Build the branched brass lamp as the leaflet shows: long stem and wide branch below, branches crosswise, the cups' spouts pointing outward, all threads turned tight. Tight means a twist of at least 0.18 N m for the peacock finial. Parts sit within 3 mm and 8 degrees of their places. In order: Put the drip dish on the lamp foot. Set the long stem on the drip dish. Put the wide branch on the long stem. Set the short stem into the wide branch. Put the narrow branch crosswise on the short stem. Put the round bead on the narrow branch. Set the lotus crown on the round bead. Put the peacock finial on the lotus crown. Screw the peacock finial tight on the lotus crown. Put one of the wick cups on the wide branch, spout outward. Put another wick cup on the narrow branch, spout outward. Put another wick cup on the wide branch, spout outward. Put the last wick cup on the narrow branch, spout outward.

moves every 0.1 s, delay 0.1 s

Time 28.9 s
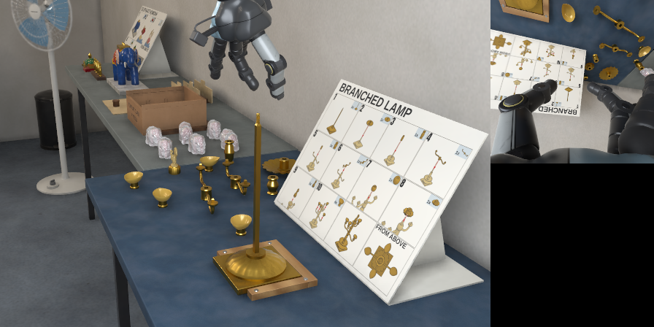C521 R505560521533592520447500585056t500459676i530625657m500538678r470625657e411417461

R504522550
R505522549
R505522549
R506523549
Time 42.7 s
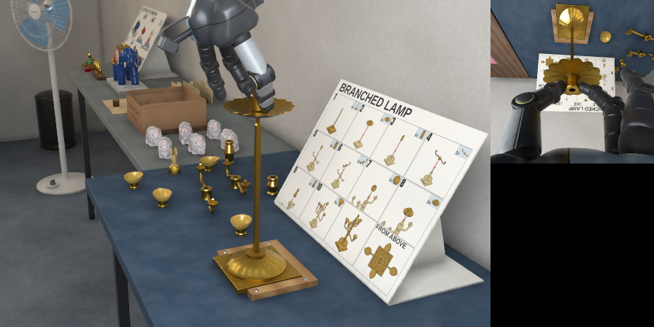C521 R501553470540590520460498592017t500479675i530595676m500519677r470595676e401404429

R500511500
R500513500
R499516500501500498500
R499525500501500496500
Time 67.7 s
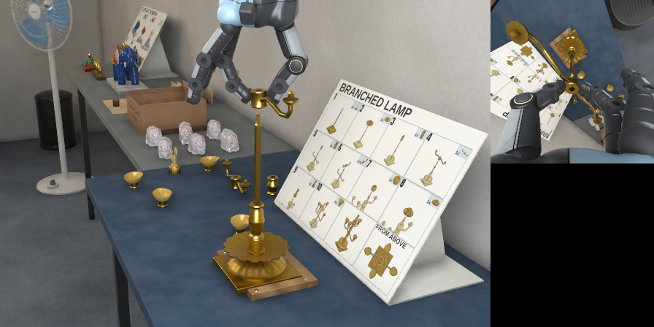C521 R501551470502599512403499524020t500477675i530594676m500520677r470600674e423414409

hold
hold
hold
R500504499500499501500
R499508499500499502500
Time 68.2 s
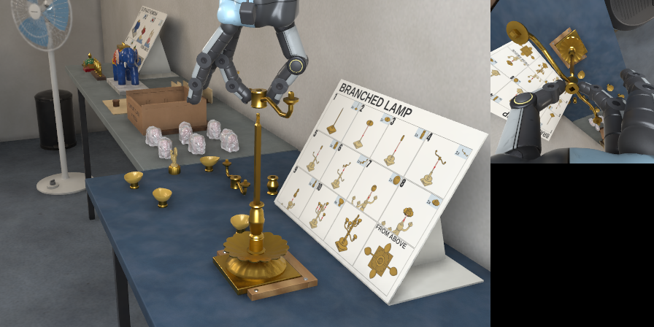C521 R502551470502599512403499524020t500477675i530594676m500520677r470600674e423414409

R500511499
R500511500
R499511500
R499512499
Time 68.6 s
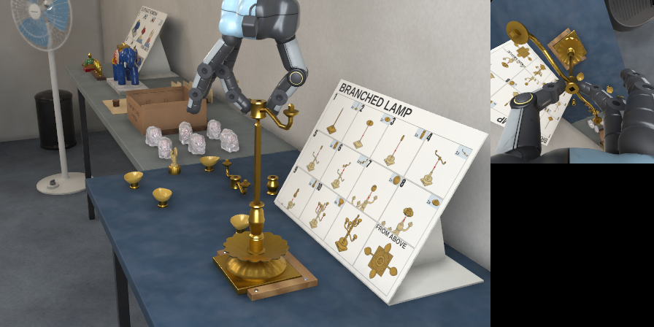C521 R501556470500599512403497523020t500477675i530594676m500520677r470600674e427416409

R500512499501500500500
R500513499504500499500
R500516498508500498500
R499520497512501497500
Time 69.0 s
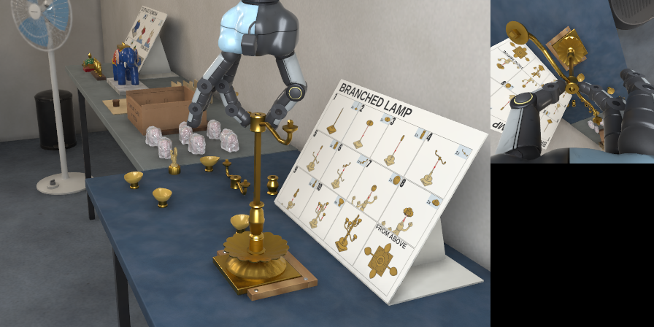C521 R501561470501599515403497523020t500477675i530594676m500520677r470600674e429417408

R499524497515501496500
R499527497517501496500e516519457
R499527497518500496500e520526450
R499526497517500496500e521532444
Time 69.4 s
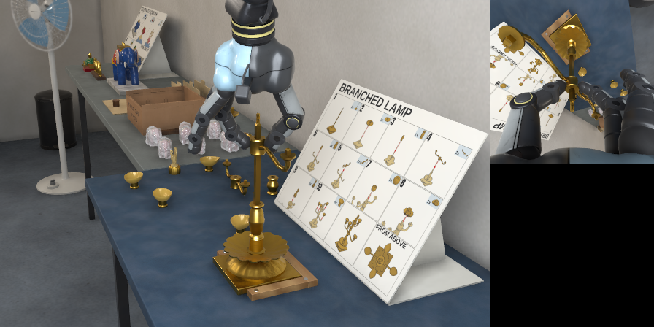C521 R501571469506593535403497523020t500477675i530594676m500520677r470600674e435423395

R499522497513500497500e519533448
R499520498508501498500e517531459
R499524499505500499500e518529473
R499530499e520526487
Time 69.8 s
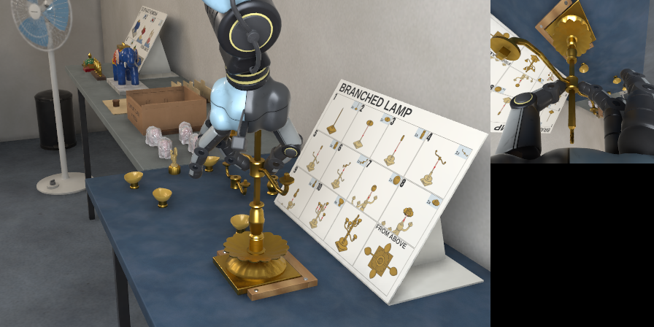C521 R501581469509587549403497523020t500477675i530594676m500520677r470600674e442435377

R500529500501500500500e518521496
R500522500
R499512499
hold
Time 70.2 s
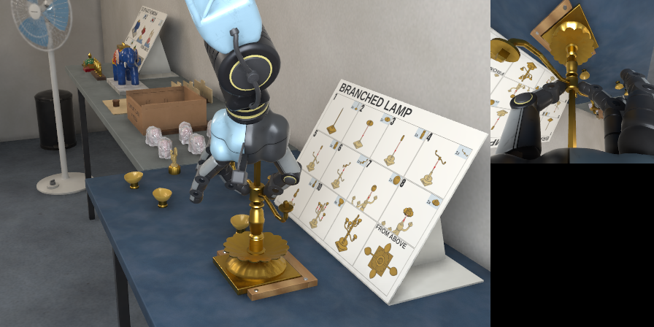C521 R501591469509586550403497523020t500477675i530594676m500520677r470600674e449443374

hold
hold
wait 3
R500500500500499500500
R500500500500498500500
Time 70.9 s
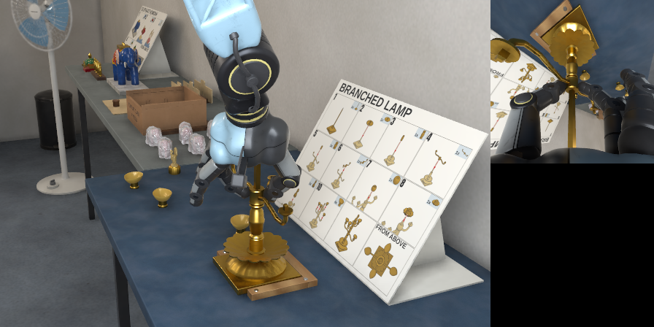C521 R501592469509586550403497523020t500477675i530594676m500520677r470600674e450444374

hold
R500499499
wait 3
R500500500t500505498m500491497
R500501500t500499500m500499500
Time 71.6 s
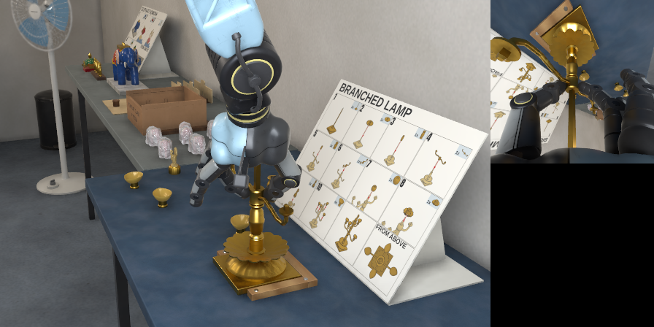C521 R501592469508586550402497521020t500477675i530594676m500520678r470600674e450445373

Rm500501500
hold
Rt500499500m500501500
R499499499
R499494495t500495500i500502499m500505500r500502499
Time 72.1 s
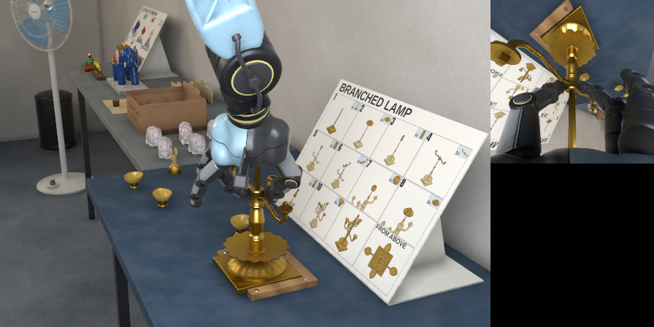C521 R501592469509586550402497521024t500475675i530594676m500522678r470600674e450445373

R498487492499501501500t500490500i500515492m500509500r500513492
R499479495499503501500t500487500i500520489m500512500r500515491
R501474504498505502500t500491500i500520488m500510500r500513491
R504472519496509504500i500516489r500509493
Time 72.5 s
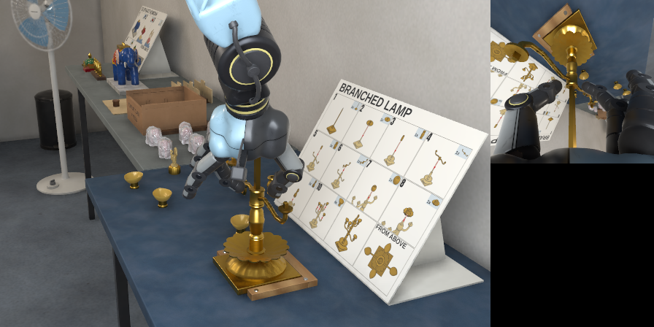C521 R501587467509586549403497523040t500467675i530607670m500530678r470611668e447441372

R507472532495512505500i500510492e490471550
R508477542494515505500i500506495r500506495e494477554
R509483542494516505500i500503497r500505496e497484554
R508491541494516505500r500505496e500489553
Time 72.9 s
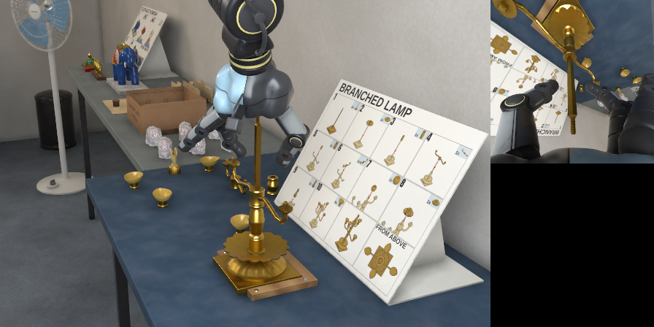C521 R503576478511590543408493539051t500462675i530623659m500536678r470617664e442430389

R507496539495516504500r500505496e501493551
R506501537495516503500i500504496r500505495e501497549
R505503536496516502500i500503497e501500549
R504507538496517502500r500504496e502503549
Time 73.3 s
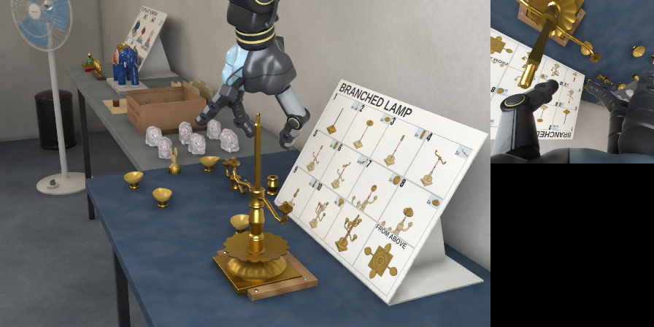C521 R506574494513593533420490559051t500462675i530621660m500536678r470621660e443428410

R504509539496517502500r500503497e503505550
R503512540496518501500i500503497r500503497e503509550
R503514541496518501500e503512549
R502516542496519501500i500503497r500503497e504516549
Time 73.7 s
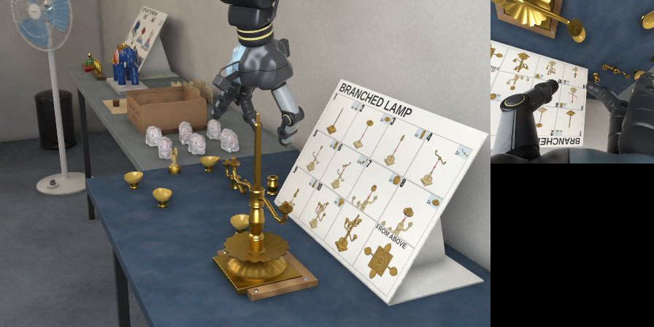C521 R508578509517595524437491578051t500462675i530620661m500536678r470620661e445430429

R502518542497519500500i500503497r500503497e505519547
R502519541497519499500i500503497r500506495e504520547
R502520541497519499500i500503497r500507494
R503522541497518499500i500503497r500505496
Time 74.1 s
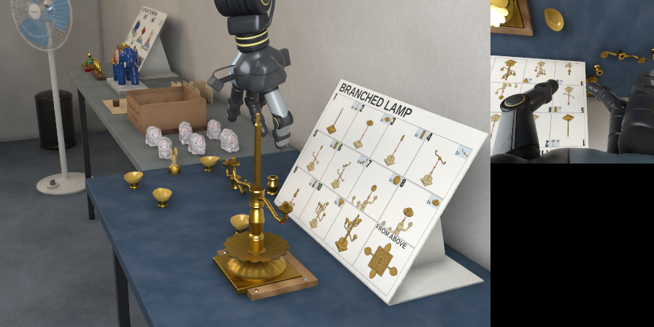C521 R510585526521597515461495592051t500462675i530617663m500536678r470618662e447438448

R503523541498518499500i500504496r500503497
R503524540498519498500
R503526540499519497500i500506495
R502529539499518497500
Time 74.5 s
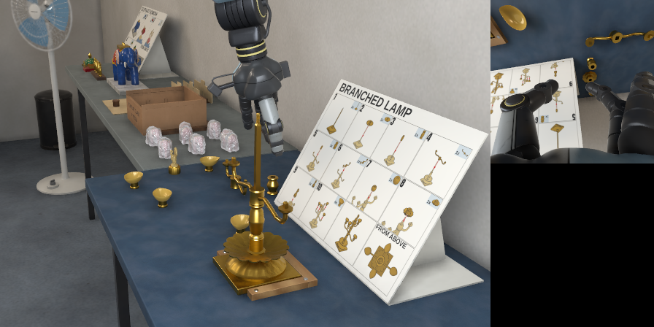C521 R511594543525597505487498599051t500462675i530615665m500536678r470624658e446448470

R502532533499515497500
R502532525499512497500i500505496
R501529514499507498500i500505496
R501521506i500505496
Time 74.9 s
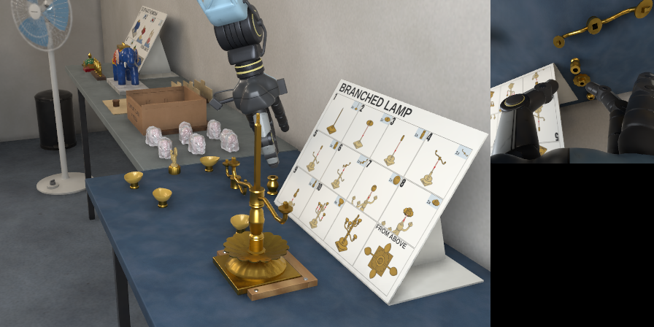C521 R512606557528596497509500600051t500462675i530619662m500536678r470625657e443463488

R501510500i500504496
R500503499501500499500
hold
hold
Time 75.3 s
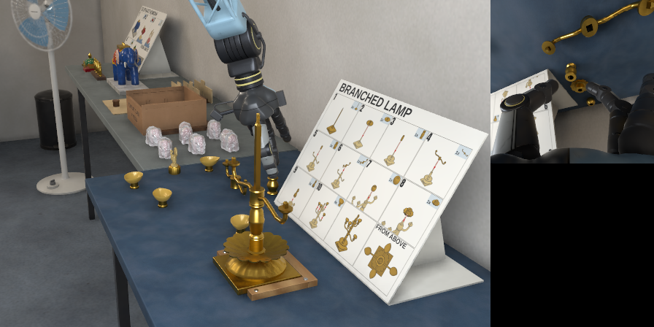C521 R512612558529596496512500599051t500462675i530623658m500536678r470625657e443467492

hold
hold
hold
R500506499t500502500m500497500
R501513499t500506500m500494500
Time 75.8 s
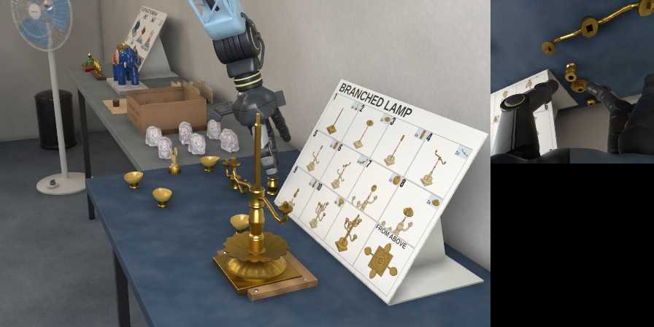C521 R512612558529596497512500599051t500462675i530624657m500536678r470625657e443467492

R501520499t500509500m500491500
R500521500t500511500m500489500
R499519499t500511500m500489500
R500514500m500493500
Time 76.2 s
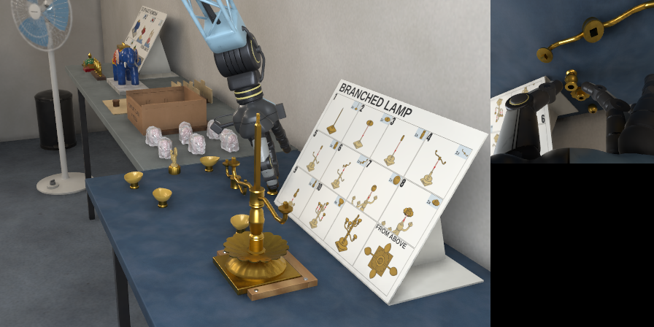C521 R512620558529596496512500599031t500471675i530624657m500526678r470625657e444472494

R500507500t500503499i500499501m500494498r500498501
Rt500507498i500494505m500489496r500493506
Rt500509497i500493506m500484494r500493506
Rt500509497i500492506m500486495r500492506
